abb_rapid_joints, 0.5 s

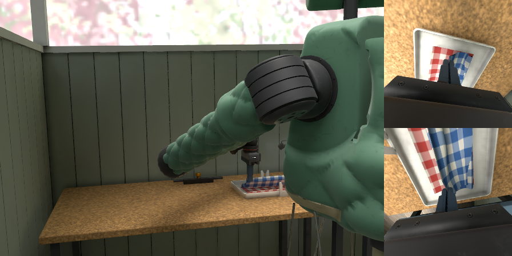R joints 42 80 -61 118 74 -78 -26, 583 -502 65, 0 1 -100, 90 -44 0, 2. L joints 63 -1 -79 83 61 -96 -37, 687 -289 66, 1 0 -100, 90 -44 1, 2. Torso joints 730. Base. Camera -473 897 510, 79 -59 -13, -60 -80 -3
T_ROB_R: MoveAbsJ [42.5,79.7,-61.2,118.1,74.2,-77.5,-26.0], vmax, fine, tool0;
T_ROB_R: g_MoveTo 1.8;
T_ROB_L: MoveAbsJ [63.2,-0.5,-79.4,83.3,61.1,-96.2,-36.8], vmax, fine, tool0;
T_ROB_L: g_MoveTo 1.8;
Set_torso [729.9];
Set_base [0.0,0.0,0.0];

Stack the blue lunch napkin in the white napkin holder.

T_ROB_R: MoveAbsJ [39.1,80.1,-63.0,120.5,70.8,-73.9,-23.0], vmax, fine, tool0;
T_ROB_R: g_MoveTo 0.1;
T_ROB_L: MoveAbsJ [60.4,1.6,-81.2,87.0,59.2,-95.2,-34.8], vmax, fine, tool0;
T_ROB_L: g_MoveTo 0.0;
